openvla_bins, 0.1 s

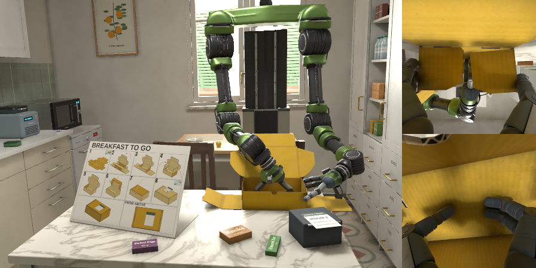R 277 266 1367, 6 98 17, -97 2 23, 48, tips 0 -33 130, 12 32 130, -12 32 130. L 383 222 1347, -86 46 23, -19 12 -97, 126, tips 0 92 134, 12 -90 136, -12 -93 134. Base. Camera 1381, -4 -98 -18

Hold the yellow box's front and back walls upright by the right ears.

128 128 128 128 128 128 104 128 128 128 128 128 128 128 128 128 128 128 129 128 128 128 255 128 128 128 128 129 129 128 128 128 128 128 128
